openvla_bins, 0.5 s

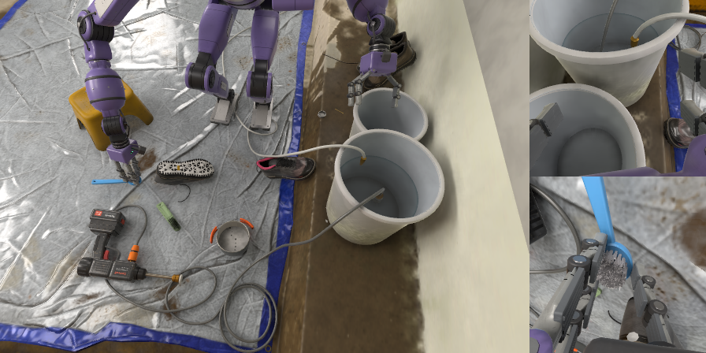R -551 -4 1336, 1 74 68, 35 -64 69, 37. L 361 -230 1045, -4 99 14, -98 -1 -17, 128. Camera 1265, 3 -49 -87

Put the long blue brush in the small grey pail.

131 119 119 128 128 128 56 128 128 128 128 128 128 255
